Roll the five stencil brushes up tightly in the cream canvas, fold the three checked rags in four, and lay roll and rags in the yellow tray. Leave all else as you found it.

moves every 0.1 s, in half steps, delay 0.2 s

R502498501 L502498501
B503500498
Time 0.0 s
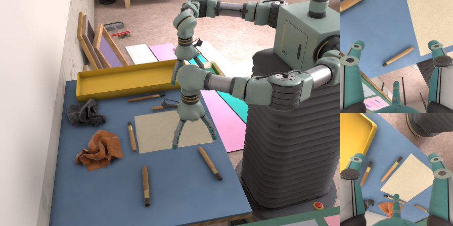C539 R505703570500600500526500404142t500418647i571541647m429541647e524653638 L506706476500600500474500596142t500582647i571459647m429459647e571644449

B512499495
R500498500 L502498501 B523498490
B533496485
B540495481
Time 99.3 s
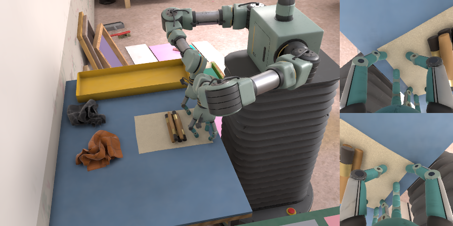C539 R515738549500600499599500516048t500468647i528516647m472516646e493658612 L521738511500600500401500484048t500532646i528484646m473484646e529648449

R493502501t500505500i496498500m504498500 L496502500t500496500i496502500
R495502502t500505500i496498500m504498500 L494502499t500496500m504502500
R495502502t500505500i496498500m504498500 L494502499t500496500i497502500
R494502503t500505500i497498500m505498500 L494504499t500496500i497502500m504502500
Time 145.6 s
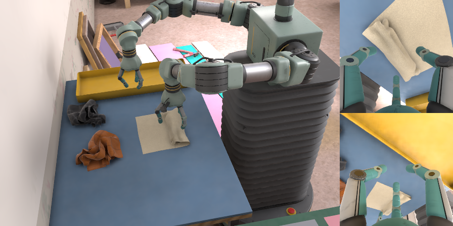C539 R445719579500600500597500526050t500467646i528517647m472516647e496645628 L490725520500600500400500492097t500556647i549472646m451471647e522639464

R526512441500472500500 L459496438499522502500
R526518441500472500500 L459504441497524501500
R525526443500472500500 L461516442497522501500
R524534445500474500500 L461524442500522500500
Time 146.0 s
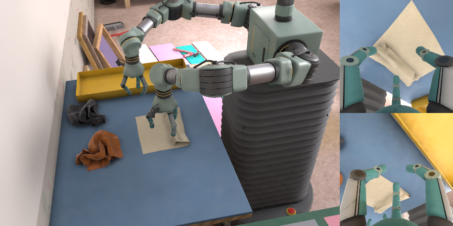C539 R449721568500600501591500542050t500467646i528517647m472516647e495646621 L482723509500600501400500506097t500556647i549472646m451471647e525639459

R523538446498474499500 L461530442500520500500
R522538448498476499500 L461532447500520500500
R519534453500478500500 L467528452499518502500
R517528461499480502500 L474524461499516502500
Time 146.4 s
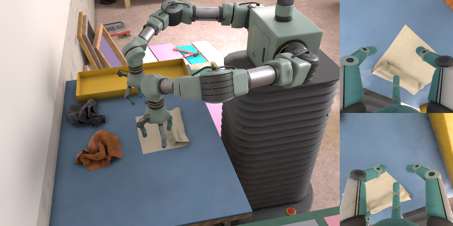C539 R453727558500600501582499557050t500467646i528517647m472516647e494649614 L474728498500600500402500520097t500556647i549472646m451471647e525642457

R514520471499484502500 L481516469499514502500
R512514479500488500500 L485510478500510500500
R508506489500494500500 L492504489
L497500496
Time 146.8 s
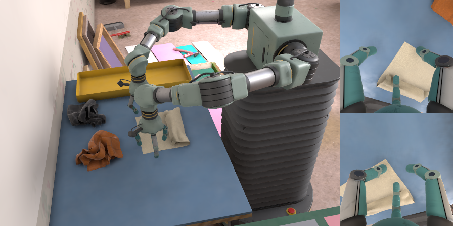C539 R455733551500600501575500566050t500467646i528517647m472516647e494653608 L469733491500600500404500529097t500556647i549472646m451471647e525646456

hold
hold
hold
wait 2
R501498503 L503496504
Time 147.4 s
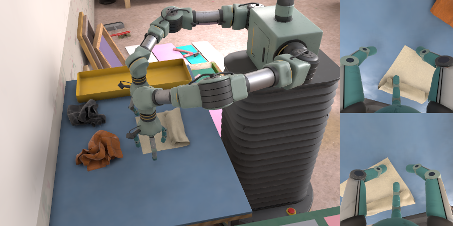C539 R456733550500600501574499567050t500467646i528517647m472516647e494654606 L468733490500600500405500530097t500556647i549472646m451471647e525647456

hold
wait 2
Lt500495500i496502500m503502500
Lt500487500i489506500m510506500
Lm510506500
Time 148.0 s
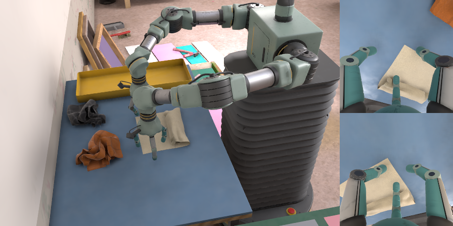C539 R456733550500600501574499567050t500467646i528517647m472516647e494654606 L468733490500600500405500530097t500556647i549472646m451471647e524647456

Lt500490500i489506500m510506500
Lt500489500i490506500m510506500
Lt500489500i490506500m510506500
Lt500496499i496502499m504502499
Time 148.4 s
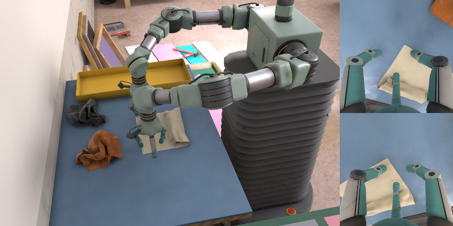C539 R456733550500600501574499567050t500467646i528517647m472516647e494654606 L468733490500600500405500530070t500542647i537479647m462478647e524647456

Lt500495498i493504498m507504498
Lt500498500i499501500m501501500
Lt500495499i496503499m505503499
Li497502500
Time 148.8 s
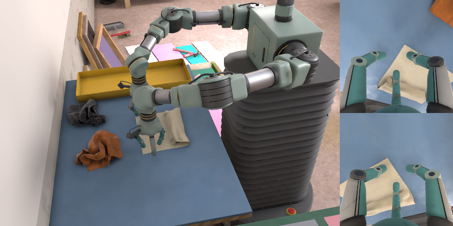C539 R456733550500600501574499567050t500467646i528517647m472516647e494654606 L468733490500600500405500530053t500534646i530483646m469482646e524647456

Lt500499500i499500500m501500500
Lt500503501i502498501m498499501
hold
Li502499501
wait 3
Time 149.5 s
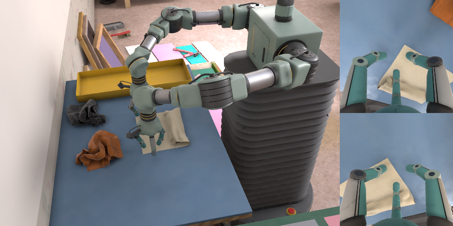C539 R456733550500600501574499567050t500467646i528517647m472516647e494654606 L468733490500600500405500530050t500533646i529483647m471483646e524647456

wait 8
R502506501 L500506500
R501514503499502502500 L500516500499502502500
R499522502 L499522502
R499520502 L500522500498502499500
R502512501498502499500
L502504501
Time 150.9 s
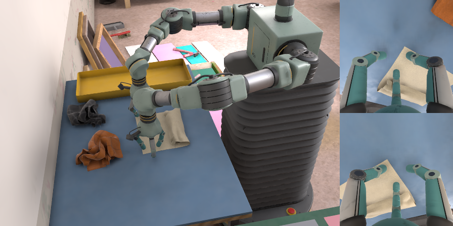C539 R455736550500600500575500567050t500467646i528517647m472516647e493656606 L467736490499600500405499531050t500533646i529483647m471483646e524649457

hold
hold
R502498501 L502498501
R502502501 L502500501
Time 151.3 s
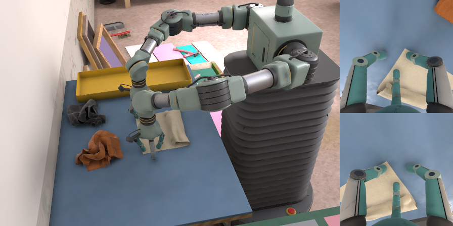C539 R455738550500600500575500566050t500467646i528517647m472516647e493657606 L467738490500600500405500532050t500533646i529483647m471483646e523650457

R502504501 L502504501
R504504502 L502504501
R504506502 L502506501
Lm500500501
R502504501m499501500
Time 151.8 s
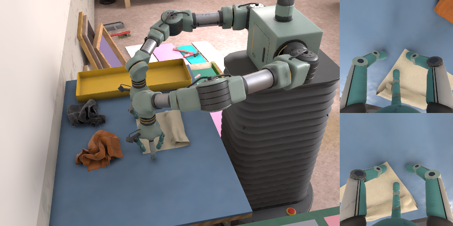C539 R455738550500600500575500566050t500467646i528516647m472516646e493658606 L467738490500600500405500532050t500533646i529483647m471483646e523651458

hold
Rm499501501
Lm500501501
L504504500t500501501i499501500
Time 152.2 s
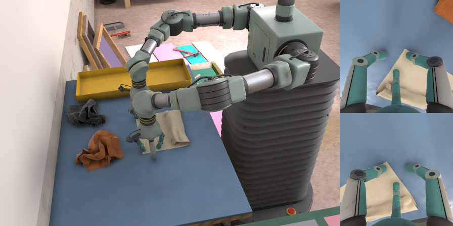C539 R455738550500600500575500566050t500467646i528517646m471516646e493658606 L467738490500600500405500531050t500533646i529483647m472483646e523651458

hold
Rm499501501 Lm499501501
R504504500t500504500i496498500m504498500 Lt500495500i496502500m504503500
R506504501 L505506503i496502500
R509504500t500504500i496497500m504498500 L507504504t500494500i496502500m504503500
R509504500t500504500i496498500m504498500 L509504505t500495500i496502500m504503500
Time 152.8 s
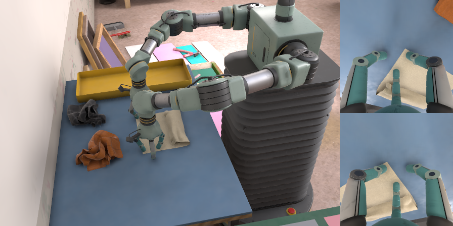C539 R455738550500600500575500566048t500468646i528516646m472516646e493658606 L467738490500600500405500532048t500532647i527484647m473484647e523651458

R510502499t500504500i496498500 L511504506t500495500i496502500m504502500
R512504500t500504500i496498500m503498500 L511504506t500495500i496503500m504502500
R512504500t500504500i496498500m503498500 L511504504t500495500i496503500m503502500
R512502500t500504501m503498501 L510504503t500496500i496502500m503502500
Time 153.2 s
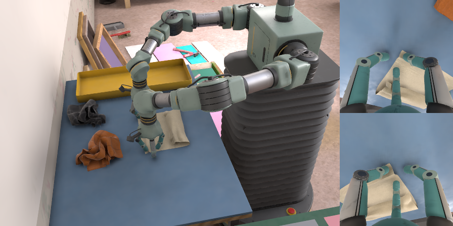C539 R456738550500600500575500566037t500473646i523513646m477513646e493658606 L468738491500600500405500531035t500525647i522487647m478487646e523650457

R512502500t500504501i496498501m503498501 L510504503t500496500i496502500m503502500
R511504501t500504500m503498500 L511504506t500496500i496502500m503502500
R511504501t500505500i496498500m504498500 L511504506t500496500i496502500m503502500
R511504501t500505500i495497500m504498500 L511504506t500496500i496502500m503502500
